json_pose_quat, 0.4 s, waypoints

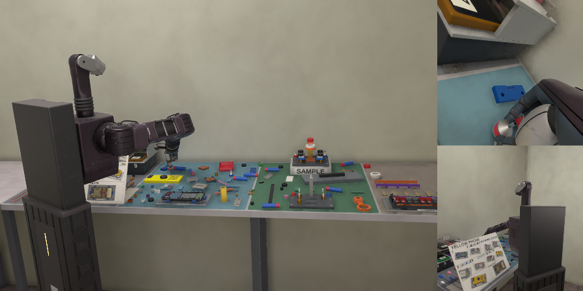R 564 147 31, 0 0 -100, 58 82 0, 8, tips 13 24 104, 13 53 105, 5 37 54, -8 34 49, -18 34 44. Base. Camera -813 -1356 669, 73 63 -26, 64 -77 -5
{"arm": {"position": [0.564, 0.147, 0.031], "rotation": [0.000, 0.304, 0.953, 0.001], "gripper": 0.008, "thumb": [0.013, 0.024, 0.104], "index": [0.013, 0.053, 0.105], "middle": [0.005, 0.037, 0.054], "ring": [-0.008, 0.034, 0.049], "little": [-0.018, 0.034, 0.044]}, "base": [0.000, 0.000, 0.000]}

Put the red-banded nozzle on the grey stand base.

{"arm": {"position": [0.562, 0.067, 0.067], "rotation": [0.000, 0.327, 0.945, 0.001], "gripper": 0.000, "thumb": [0.013, 0.032, 0.102], "index": [0.014, 0.045, 0.103], "middle": [0.005, 0.038, 0.052], "ring": [-0.009, 0.035, 0.047], "little": [-0.018, 0.035, 0.043]}}
